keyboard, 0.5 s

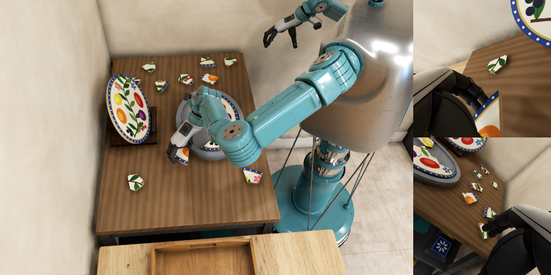R 316 954 1244, 0 100 0, -100 0 6, 96, tips 15 -12 123, 21 106 124, 4 106 125. L -72 1037 758, -4 100 -2, 65 4 75, 58, tips 14 -6 124, 24 -79 125, 6 -78 126. Base. Camera 1107, 1 78 62, 100 -2 0

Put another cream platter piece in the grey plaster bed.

L> d25 w86 k1 e19 j1 x15
